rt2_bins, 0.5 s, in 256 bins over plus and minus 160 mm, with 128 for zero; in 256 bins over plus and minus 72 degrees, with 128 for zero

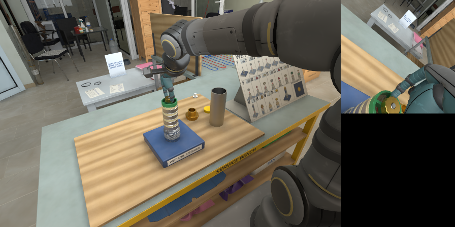R 460 69 999, 0 1 -100, 96 -26 0, 15, tips 5 21 103, 16 58 106, 6 38 52. Base. Camera 7 295 1273, 74 -37 -56, -49 -87 -7

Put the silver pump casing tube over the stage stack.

0 127 128 160 128 128 128 103 132 113 129 126 143 128 128 128 133 128 128 128
